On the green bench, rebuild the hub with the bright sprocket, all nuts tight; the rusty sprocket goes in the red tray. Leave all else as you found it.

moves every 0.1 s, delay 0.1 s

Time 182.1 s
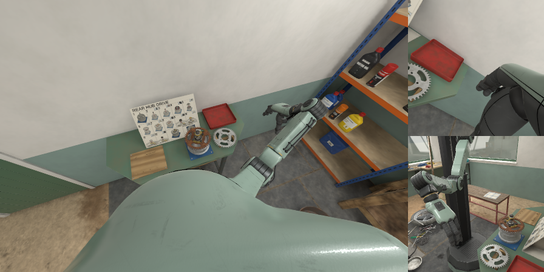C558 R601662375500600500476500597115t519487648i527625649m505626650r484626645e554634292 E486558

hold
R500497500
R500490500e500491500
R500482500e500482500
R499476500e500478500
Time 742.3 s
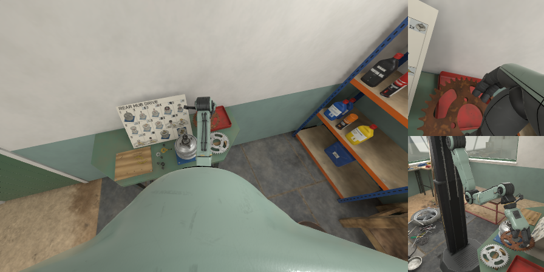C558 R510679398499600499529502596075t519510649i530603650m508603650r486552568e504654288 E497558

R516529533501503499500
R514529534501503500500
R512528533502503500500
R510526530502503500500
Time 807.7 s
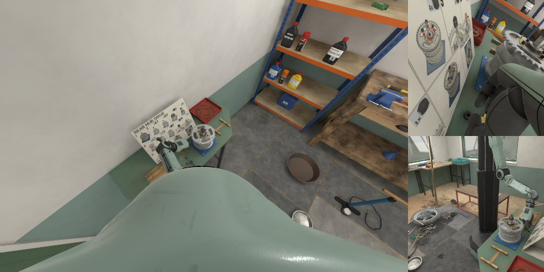C558 R461742373492599511578500562005t522539629i524573630m508552589r487548580e486658273 E497558

hold
hold
R500497500
R500493500500501500500
R500493499500503500500
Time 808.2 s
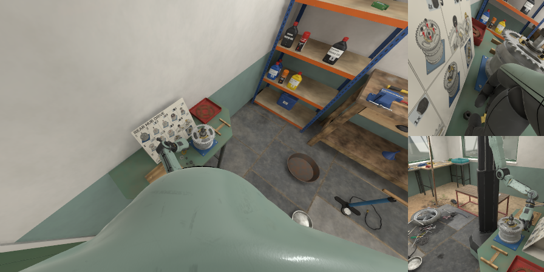C558 R461741372492599511578500562005t522539629i524573630m508552589r487548580e486658273 E497558

R499494499500505500500
R499496500500509500500
R499498500500512500500
R499499500500512500500
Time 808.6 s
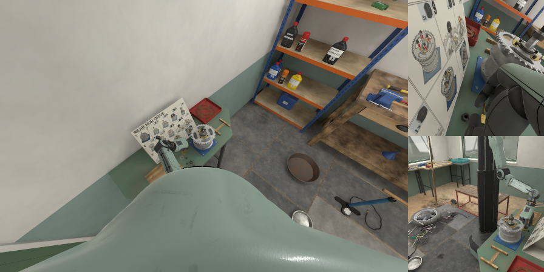C558 R461738372493599512584500554005t522539629i524573630m508552589r487548580e483657276 E497558

R499501500500510500500
R501504499500508500500
R501506500500505500500
R501507500499503500500
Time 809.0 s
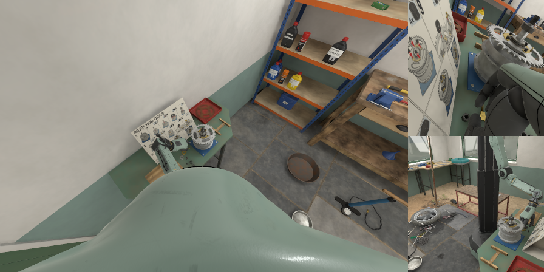C558 R461739372494599513591500541005t522539629i524573630m508552589r487548580e481655279 E497558

R500506501
R500504501
hold
hold
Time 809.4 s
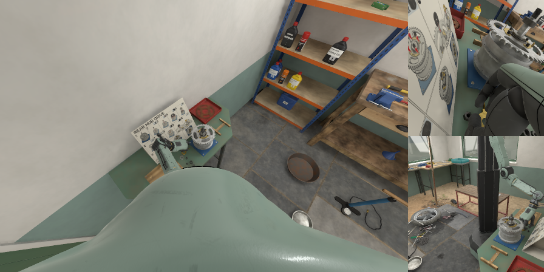C558 R461742372495599513592500539005t522539629i524573630m508552589r487548580e480654281 E497558

hold
R499503501500501500500
R498507503500502500500
R498508503500502500500
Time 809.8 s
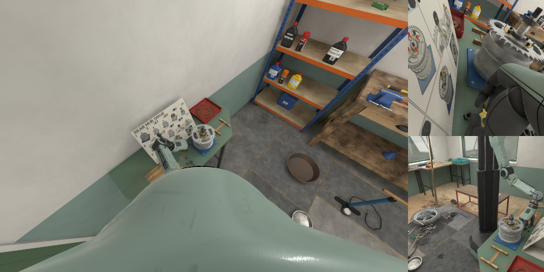C558 R461743373495599513592500538005t522539629i524573630m508552589r487548580e478653283 E497558

R499508502500502500500
R500506501
R500504501
hold
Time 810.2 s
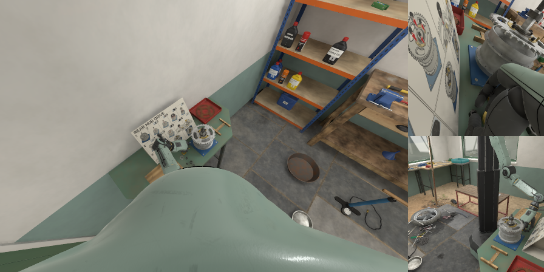C558 R460746374495599513593500536005t522539629i524573630m508552589r487548580e477651286 E497558

hold
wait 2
Rt500502500i500499500
Rt500505500i501495500
hold
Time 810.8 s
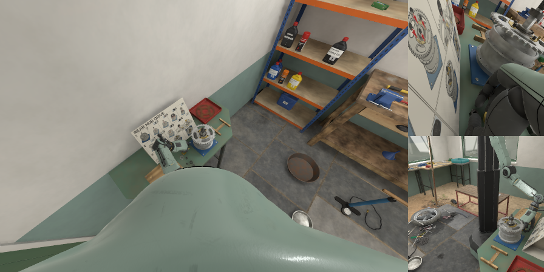C558 R460746374495599513593500536004t522540629i524573630m508552589r487548580e477651286 E497558

Rt500504500i500495500
Rt500499500i500499500
Rt500502498i500497498m500500499r500500499
Rt501505497i501495497m500500496r500500496
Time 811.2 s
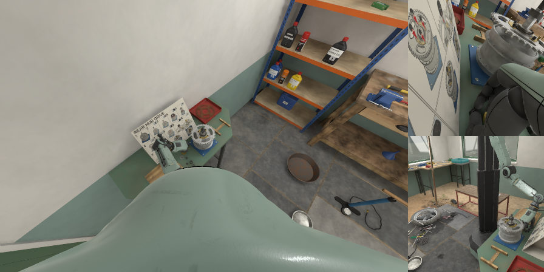C558 R460746374495599513593500536000t522542629i524569631m508552589r487548580e477651286 E497558

Rt501506497i501494497
Rm500500496r500500496
R500496500t500507497i501493497m500500496r500500497
R500491499m500500496r500500497
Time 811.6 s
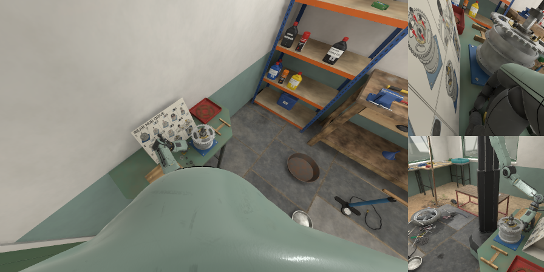C558 R460746374495599513593500536000t523542629i524569631m508552584r487548575e477651286 E497558

R499485497500501500500m500500496r500501497
R498479494500503500500
R498470490500506500500m500500496r500501497
R500464486500508500500
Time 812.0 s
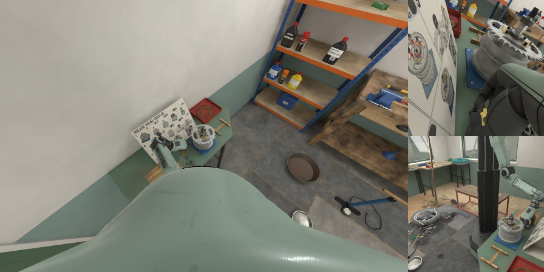C558 R460738372495599513594500533000t522542629i524569631m508552580r486549572e479654280 E497558

R503461486500510500500m500501497r500501497
R508460488500511500500
R515461493500511500500
R523464498499510499500m500501499r500501499
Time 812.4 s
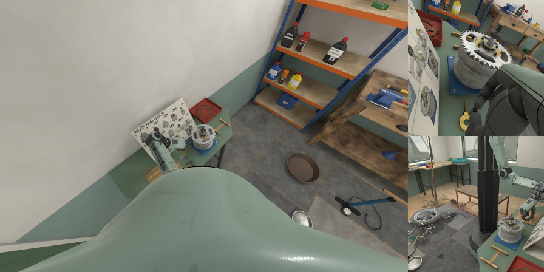C558 R462721366497599515598500519000t522542629i524569631m508553576r486550568e482656276 E497558

R531469502499510499500
R537474505499510500500
R542480509500510500500
R543485513500510499500
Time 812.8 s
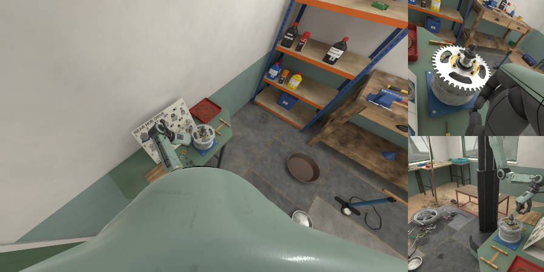C558 R476707367498599514600501504001t522542629i524569631m508554576r486551568e486657278 E497558

R539491515500508499500
R533496517500507499500
R527500516500506499500
R522503514500504499500
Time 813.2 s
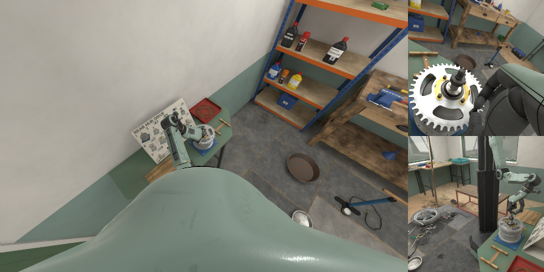C558 R493704374501599514600501492001t522542629i524569631m508554576r486551568e489655284 E497558

R514507509500502499500
R507510505500502500500
R503509502
R501506501
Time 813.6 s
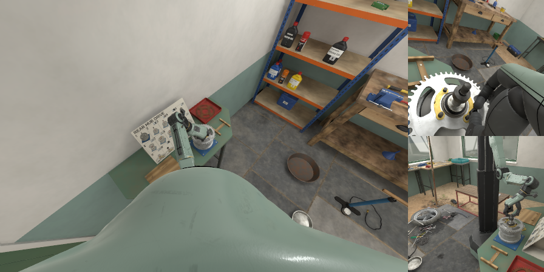C558 R498708378501599514599500488001t522542629i524569631m508554576r486551568e490654287 E497558

R500503500
hold
hold
R499501500
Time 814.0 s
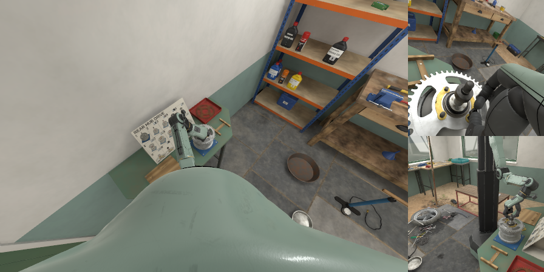C558 R498709378501599514599500488001t522542629i524569631m508554576r486551568e490654287 E497558

R499503500
R499504500
R499503500500500499500
R499503500
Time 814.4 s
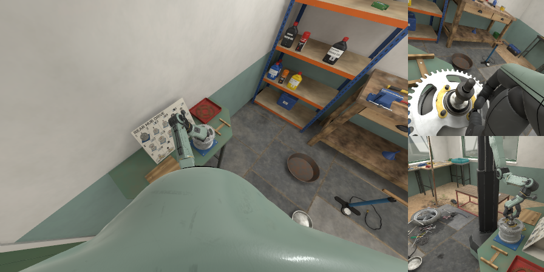C558 R498710378502599514599500488001t522542629i524569631m508554576r486551568e490654287 E497558

hold
R500502499
R500502500500501500500
R500501500500507500500
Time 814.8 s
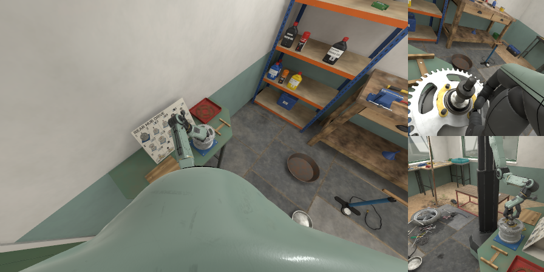C558 R498711378502599514599499487001t522542629i524569631m508554576r486551568e490653287 E497558

R499501500500515500500
R499502500500526500500
R499501500500531500500
R499501500499521500500
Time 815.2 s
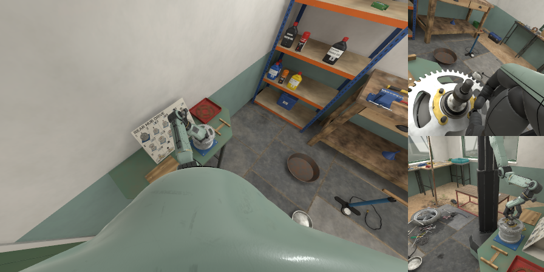C558 R498711378507599513589500455001t522542629i524569631m508554576r486551568e487647298 E497558

hold
hold
R500501500500507501500
R500501500500516501500
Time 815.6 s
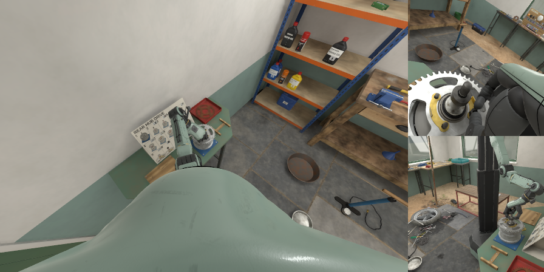C558 R497711378508599512584500445001t522542629i524569631m508554576r486551568e487644303 E497558

R499501501500522500500
R499501501500523500500
R500501500499514500500
hold
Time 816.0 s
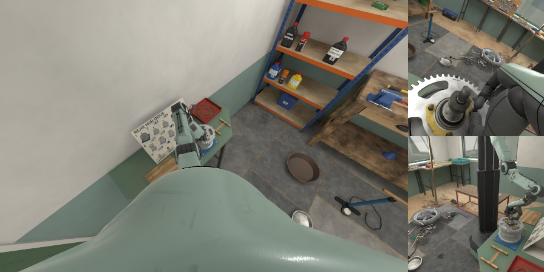C558 R497711378512599509564499424001t522542629i524569631m508554576r486551568e487636312 E497558

hold
R501500500t501506497i501495497
R501498500500498501500t500502499i500498499
R501498500500487500500t500499500i500501500
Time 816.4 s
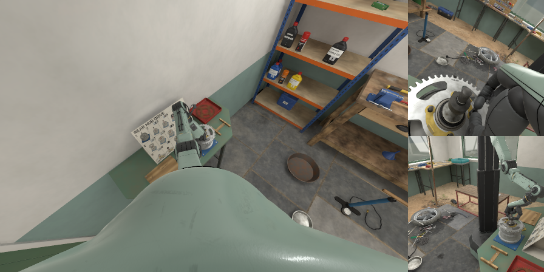C558 R497711378511599508565499424001t522542629i524569631m508554576r486551568e487636312 E497558

R502497500501474500500
R502498499501468500500t500499500i500502500
R502499498500464500500t500498500i499504500m500499503r500499502
R502500499500461500500t500498500m500499506r500498506
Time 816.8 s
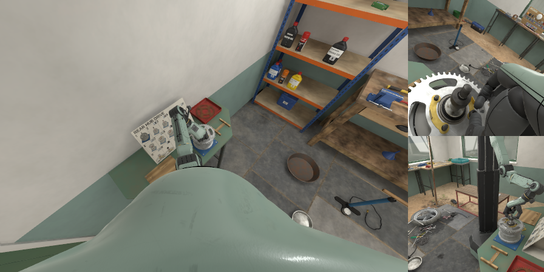C558 R498710378505599512592500461003t522540629i524571631m508554576r486551568e488648297 E497558

R501502500501460500500m500498509r500497508
R502503501501459500500m500499509r500498507
R502503501501460499500m499500507r500500505
R501502500501474499500m500500503r500500504
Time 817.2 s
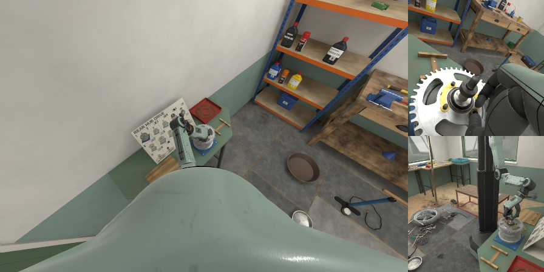C558 R498711378497599513598500521005t522539629i524574631m508552587r487548577e494658277 E497558

R500501500501490500500m500500502
hold
hold
hold
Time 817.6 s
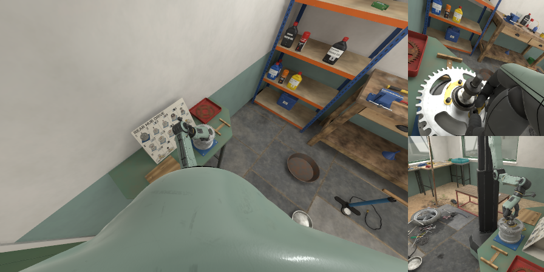C558 R498711378496599513596500529005t522539629i524574631m508552589r487548580e495659274 E497558

hold
R501500499501501500500t500503500i500496500
R501500500500502500500t501505500i501494500
Rt500505500
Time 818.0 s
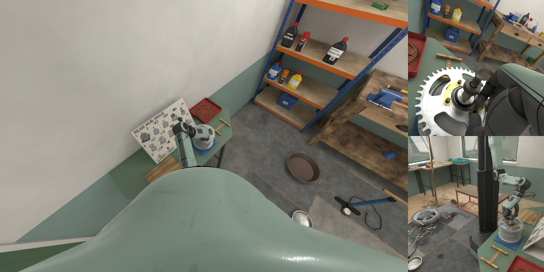C558 R498711378496599514596500528002t522540629i524570631m508552589r487548580e495659275 E497558

R500500501500502500500t500499499i501494499
R500501500500507500500t500499499i500499499
R499501500500515500500t501503498i501496498r500500499
R498501500500527500500t501508497i501494497m500500497r500500497
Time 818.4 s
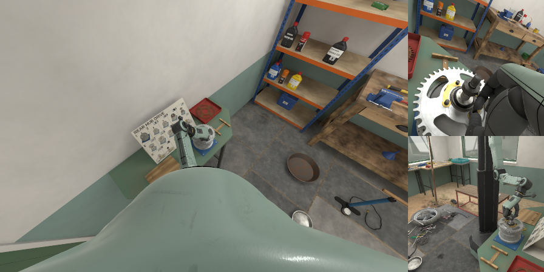C558 R498711378498599514599500516001t522540629i525568631m508552589r487548579e493658278 E497558

R497500500500537500500t501507497i501495497m500500496r500500496
R497500501499540500500t501507497i501494497r500500496
R497501501499540500500t501508497i501493496m500500496r500500497
R498500501499538500500i501492496m500500496r500500497
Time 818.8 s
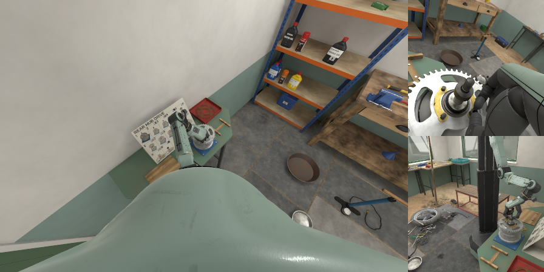C558 R498711378506599513591500459000t522541629i525568631m508552584r487548575e488648297 E497558

R498500501499535501500t501509497i501491496m500500496r500501497
R498500502500532501500t502509496i502491495m500500496r500501497
R499500501500521500500m500500496r500501497
hold
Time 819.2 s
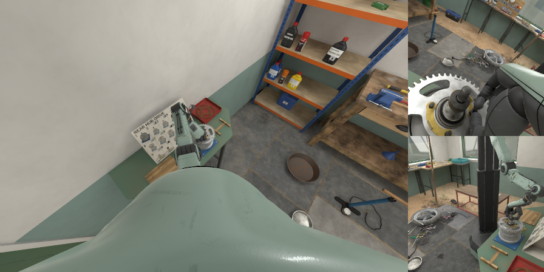C558 R497711378512599509565500424000t522541629i525568631m508552579r487549571e486636312 E497558

Rt501509496m500501498r500501497
R501500501
Rt501507497i501492496m500501499r500501499
R501499501t500503499i500497499m500499500r500500501
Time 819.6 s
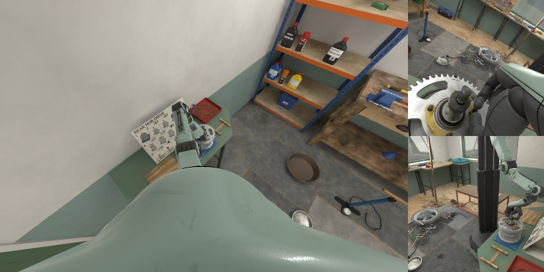C558 R497711378511599509564500423000t522541629i525568631m508553577r487550568e487636312 E497558

R501498501500499500500t500499500i500501500m500499501r500499502
R501497500500488500500
R501498499500474500500t500498500i500501500
R501499498500467500500t500498500i500502500m500500501r500500501
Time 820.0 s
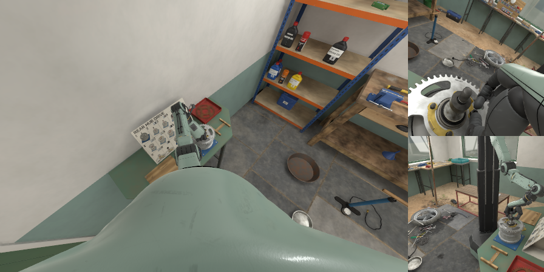C558 R497710378509599511578500437001t522540629i525569631m508552578r487549570e487642305 E497558

R502499498500464500500t500498500i499505500m500500506r500499505
R502501499500461500500m500500507r500499507
R502502500500459500500t501500500i500502499m500500508r500499507
R502503501501458500500m500500506
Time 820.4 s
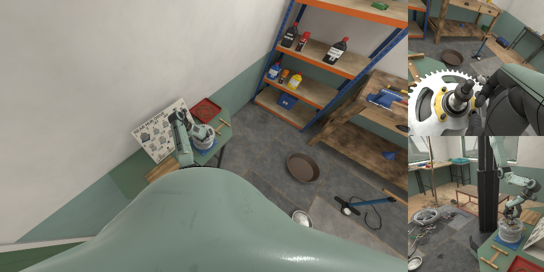C558 R498710378501599513600500491005t522539629i524574631m508552585r487548577e490654287 E497558

R502504500501459500500t500501500r500500503
R502503499501471499500
R501501500501488499500
R500501501501497500500m500501501
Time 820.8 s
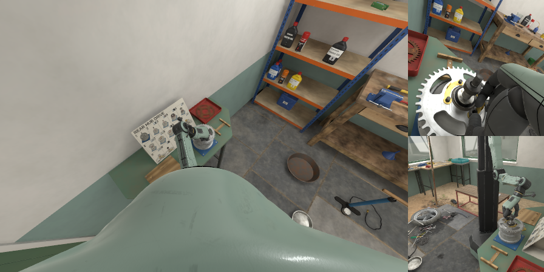C558 R498711378496599513595499532004t522539629i524573630m508552589r487548580e495659274 E497558

R499501501
hold
R501500500500501500500t500504500i500496500
R501500500500502500500t500505500i500495500
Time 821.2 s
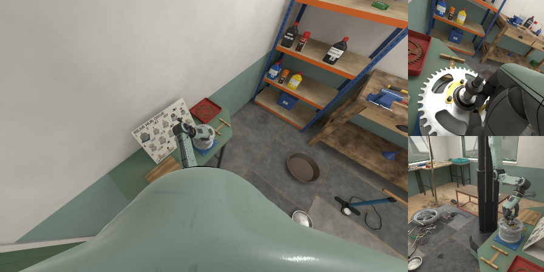C558 R498711378496599513595499532004t522540629i524573630m508553590r487548580e495659274 E497558

Rt500500499
R500501500500502500500t500499499i500495500
R500501500500506500500t500500499i500499500
R500500500500512500500t501504498i501497498m500500498r500500499
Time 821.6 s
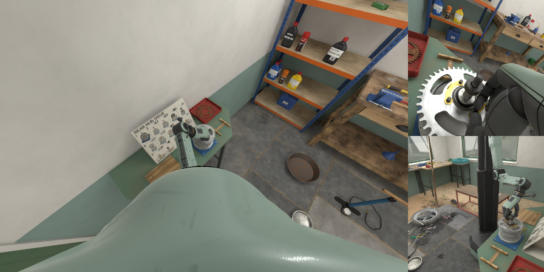C558 R498711378497599514596499527001t522540629i524568631m508553590r487548580e494659275 E497558

R498501499500522500500t501506498m500499496r500500497
R497501500500534500500i501497498r500500496
R497500501499540500500t501506498i501495498m500500496r500500496
R497500501499541500500t501506498m500500496r500500497
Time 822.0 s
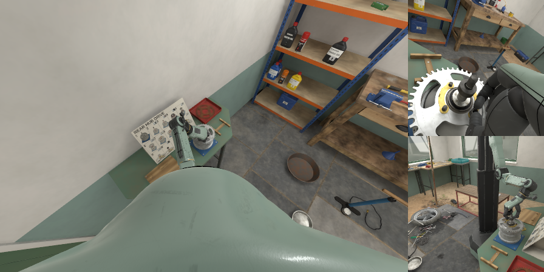C558 R498711378503599514598499482000t522541628i525569630m508552585r487548576e489652289 E497558

R497501501500540501500i501494497m500500496r500500497
R498500501500536501500
R499500501499533500500t501507497i501492496m500500497r500501497
R499500501499527500500
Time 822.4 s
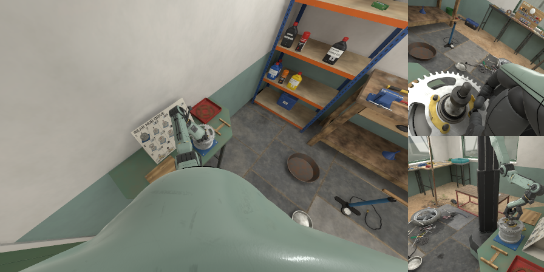C558 R497711378511599511574500432000t522542628i525569631m508552581r487549572e486640308 E497558

R500500501499515501500t501509496i501491496m500501497r500501497
R500500500
R501500500m500501497r500501498
hold
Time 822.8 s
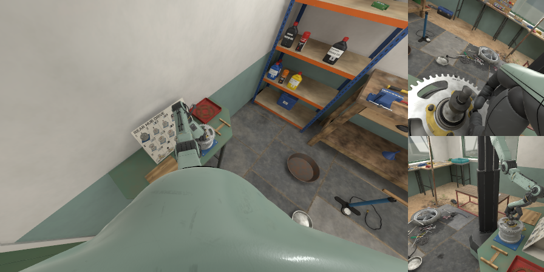C558 R497711378511599509564500423000t522541629i524569631m508553578r487550569e486636313 E497558

Rm500501498r500502498
hold
R500501501
hold
hold
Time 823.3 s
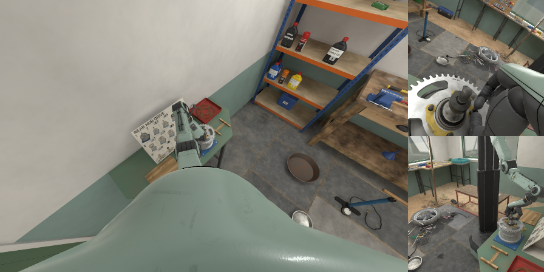C558 R497711378511599509564500423001t522542629i524569631m508554576r487552567e487635313 E497558

R501500501t501506497i501495497
R501499501500498500500t500501500i500499500
R501498500500487500500t500499500i500501500
R502497500500475500500
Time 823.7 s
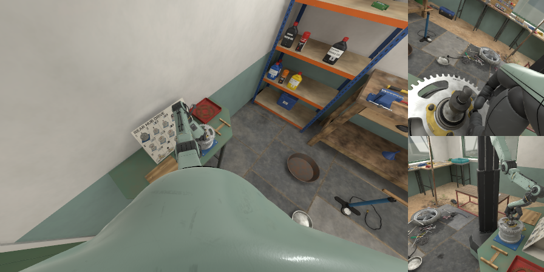C558 R497711378510599510570500429001t522542629i524569631m508554576r487552567e487638309 E497558

R502498499500468500500t500498500i500501500
R502500498500464500500t500497500i499504500m500499504r500499503
R501501499501461500500t500498500m500498508r500499506
R501502500501459499500m500498509r500499506
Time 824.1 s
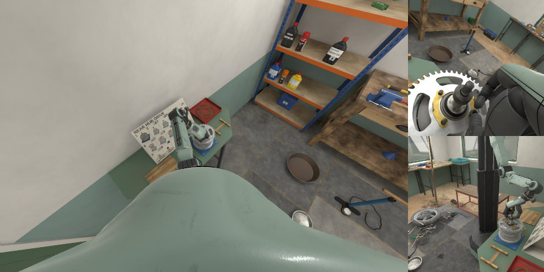C558 R498711378503599513597500475005t522539629i524573631m508553580r487551570e489651292 E497558

R502503500501458499500t501500500m499500507r500499507
R503503500501459500500m499500506r500499506
R502502500501471500500m500500503r500498505
R501501500501488500500m500500502
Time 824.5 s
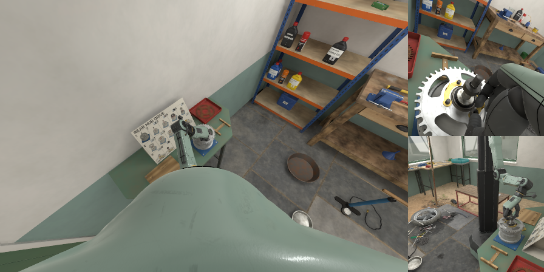C558 R498711378496599513595500530005t522539629i524574631m508552588r487549578e495659275 E497558

Ri500500499
hold
Ri500499500m500500501
Rt500504500i501495500
